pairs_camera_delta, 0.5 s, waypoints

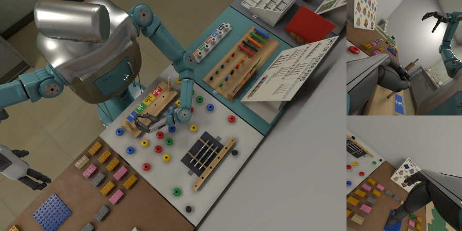R -420 158 644, -1 30 95, 68 70 -22, 96, tips 15 -12 123, 21 106 124, 4 106 125. L -167 13 995, -91 -40 12, 42 -86 28, 5, tips 15 -36 125, 22 -55 126, 4 -56 126. Base. Camera 1882, 1 -31 -95

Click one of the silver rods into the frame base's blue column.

R: position x=+0 y=+0 z=+0 | L: position x=-1 y=-2 z=-5 grip=-5 thumb thumb_x=+1 thumb_y=-7 thumb_z=-1 index index_x=-1 index_y=+6 index_z=-2 middle middle_x=+0 middle_y=+1 middle_z=-1 | base forward=+0 left=+0 turn_left=+0.0
